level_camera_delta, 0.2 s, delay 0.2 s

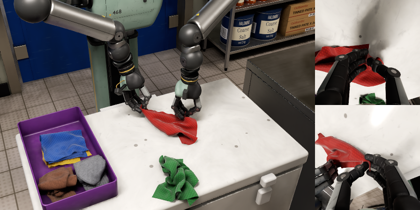R -57 884 1165, 34 93 -15, -84 37 39, 0, tips 0 -5 143, 23 3 144, 0 12 147, -23 3 145. L 102 891 1131, -4 100 2, 94 4 -33, 0, tips 0 7 141, 23 -7 144, 0 -11 145, -23 -8 144. Base. Camera 1780, 0 60 80, 100 0 0

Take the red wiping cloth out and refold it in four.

R500500500500500500500t500506497i500500500m500492498r500500500 L509474498500500500501t500498499i500500500m500503499r500500500 B500500500
